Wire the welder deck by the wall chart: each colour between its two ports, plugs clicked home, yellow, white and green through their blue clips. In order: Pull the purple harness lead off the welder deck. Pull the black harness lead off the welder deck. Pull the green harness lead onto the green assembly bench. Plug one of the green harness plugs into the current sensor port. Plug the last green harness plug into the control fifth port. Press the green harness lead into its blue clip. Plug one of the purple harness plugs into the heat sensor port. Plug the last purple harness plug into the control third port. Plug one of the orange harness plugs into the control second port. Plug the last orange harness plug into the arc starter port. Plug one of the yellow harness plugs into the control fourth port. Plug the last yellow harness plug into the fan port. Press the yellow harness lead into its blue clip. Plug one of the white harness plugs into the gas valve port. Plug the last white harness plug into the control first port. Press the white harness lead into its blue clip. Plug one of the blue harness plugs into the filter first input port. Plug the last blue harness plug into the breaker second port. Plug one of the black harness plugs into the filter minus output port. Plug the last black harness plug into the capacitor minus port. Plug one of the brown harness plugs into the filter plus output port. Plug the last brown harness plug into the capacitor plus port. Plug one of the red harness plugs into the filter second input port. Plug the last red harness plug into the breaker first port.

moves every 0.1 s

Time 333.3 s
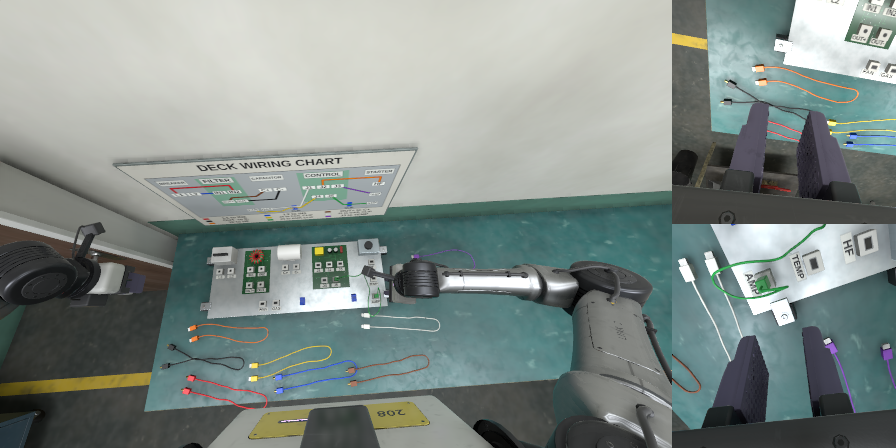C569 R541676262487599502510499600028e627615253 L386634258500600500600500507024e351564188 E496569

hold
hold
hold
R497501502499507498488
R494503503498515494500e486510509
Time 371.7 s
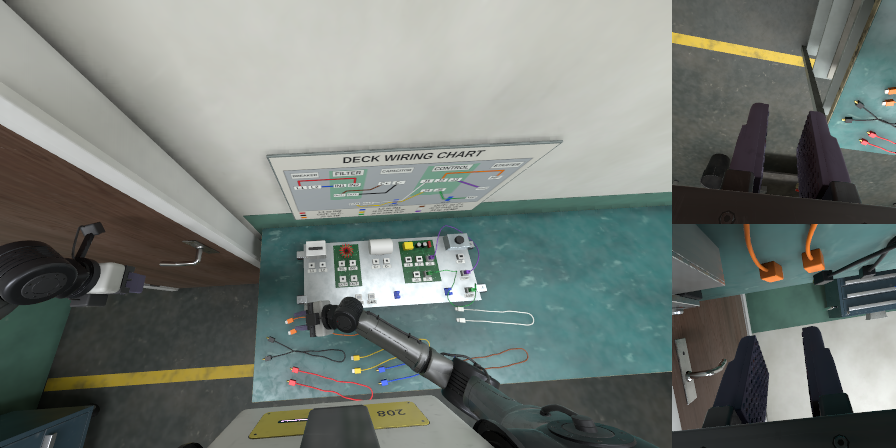C569 R472695241416553487515500401028e582658208 L388631261500600500600500508024e353561191 E496569

R483510499502493493500
R476517499502489490500
R477522499502487489500
R484523499503488490500
R491520499503491492500
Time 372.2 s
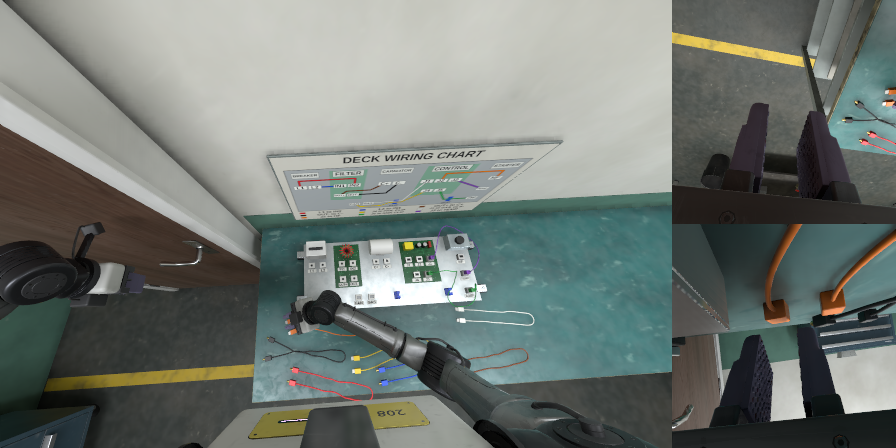C569 R462705240430567475534500406022e568659217 L388631261500600500600500508024e353561191 E496569

R497516499502495495500e491499511
R499511499
R501506501
hold
hold
R500500500500500500478
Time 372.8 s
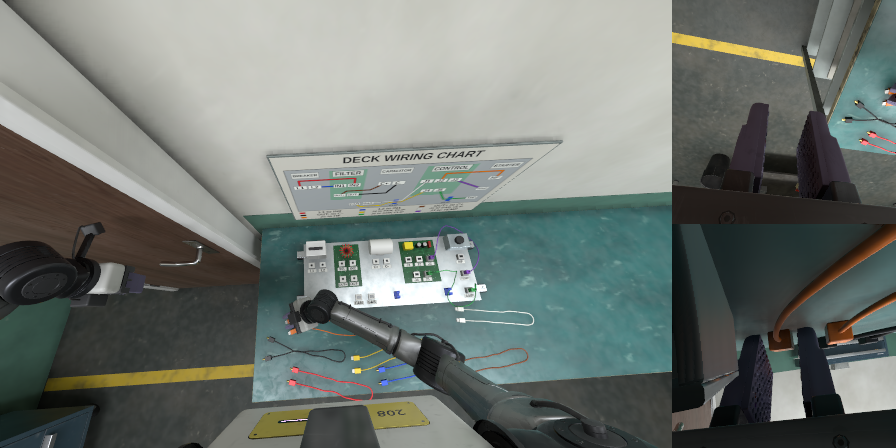C569 R462709240433569474537500407022e566659220 L388631261500600500600500508024e353561191 E496569

hold
hold
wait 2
R500500500
hold
hold
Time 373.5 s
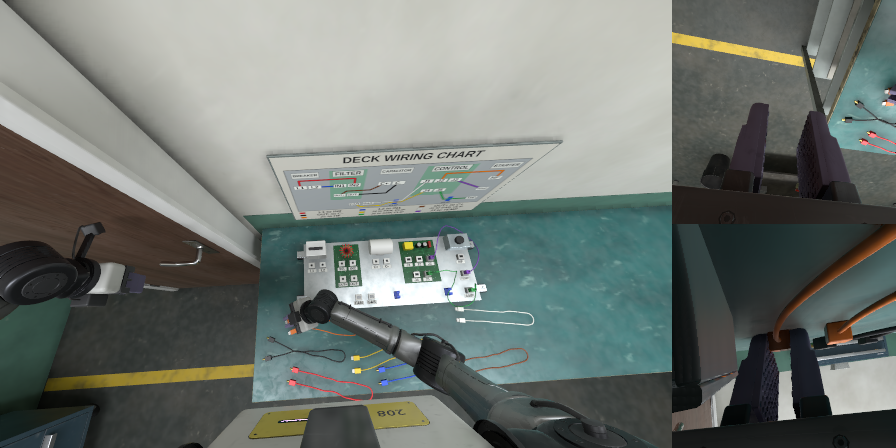C569 R462709240433569474537500407013e566659220 L388631261500600500600500508024e353561191 E496569

hold
hold
R498498500500510500500
R497497501500520500500
R494497500500527500500
R492497501500531500500
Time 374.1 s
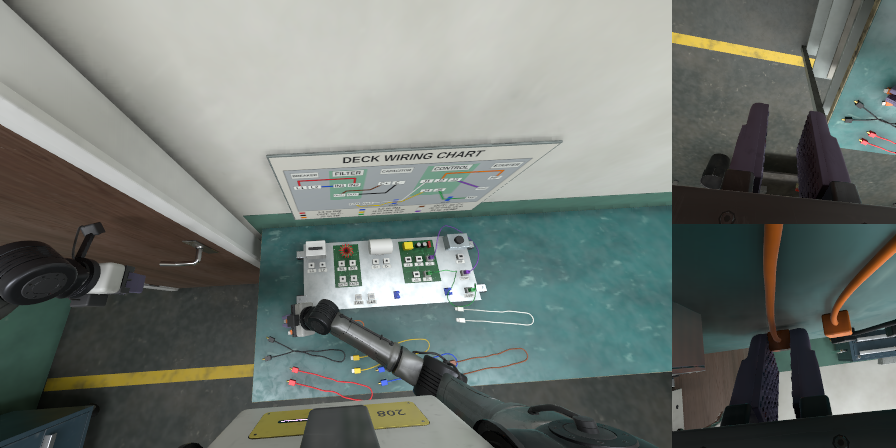C569 R460708241428569493509500400013e565659209 L388631261500600500600500508024e353561191 E496569

R490498502500534500500
R491500502500534500500
R494503501500531500500e463484443
R496504501501525500500e466483455
R498503501501515499500
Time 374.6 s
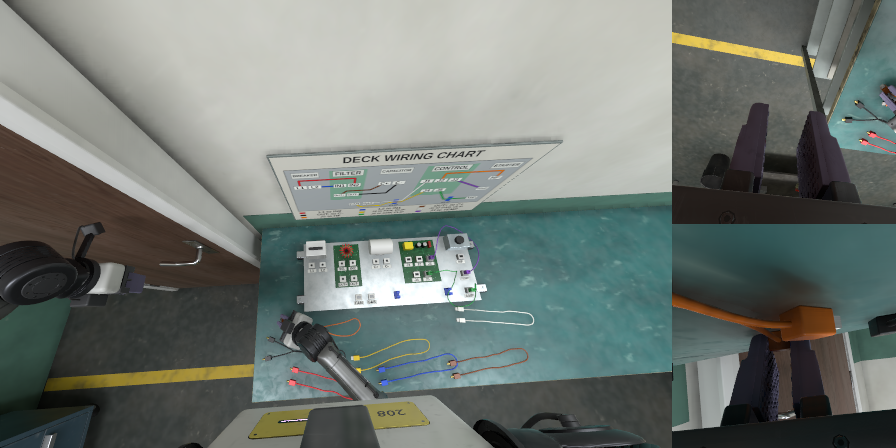C569 R457708241434569529459500409013e550654180 L388631261500600500600500508024e353561191 E496569

hold
hold
hold
R500500499500500500510
R500500500500500500504
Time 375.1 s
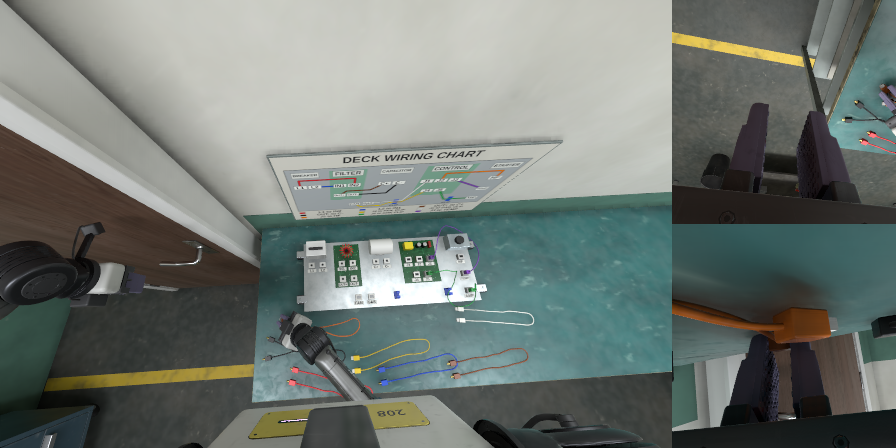C569 R457709241435570531457500410013e547652177 L388631261500600500600500508024e353561191 E496569

hold
hold
hold
hold
hold
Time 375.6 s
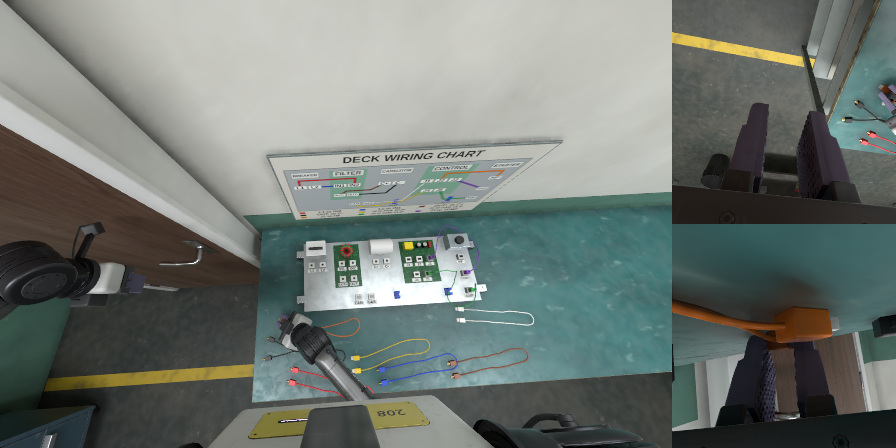C569 R457709241435570531457500410017e547652177 L388631261500600500600500508024e353561191 E496569

R500499500502500506500
R499498500505500511500
R500499500506500513500e517504505
R499499500506500512500
R499501500504500508500
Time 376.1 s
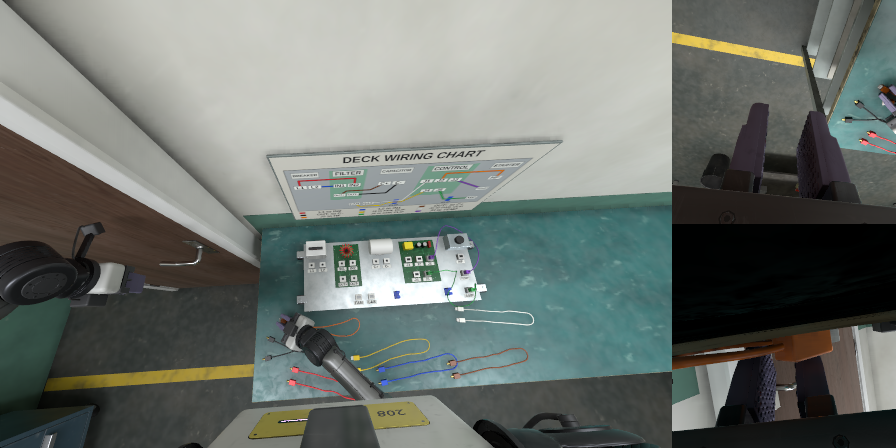C569 R456708241424554536457500410017e553654180 L388631261500600500600500508024e353561191 E496569

R501502500
R500502500
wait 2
R500502500500500500492
R500502500500500500492
R500502500500500499492
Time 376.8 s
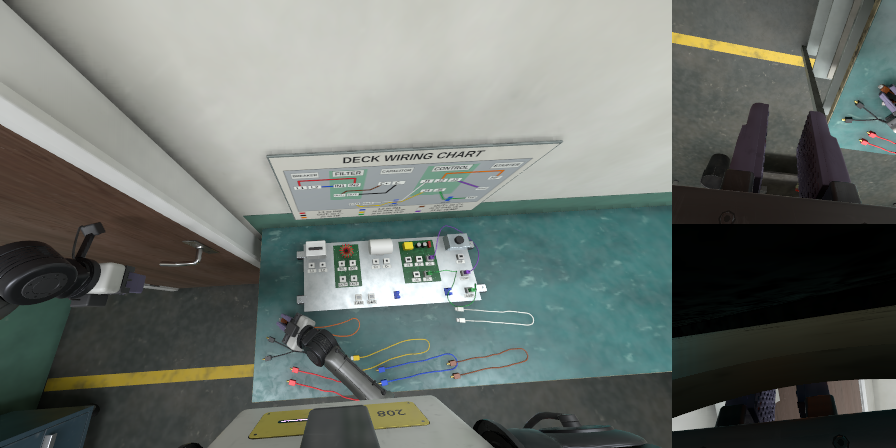C569 R457708241423552537457500410017e555655181 L388631261500600500600500508024e353561191 E496569

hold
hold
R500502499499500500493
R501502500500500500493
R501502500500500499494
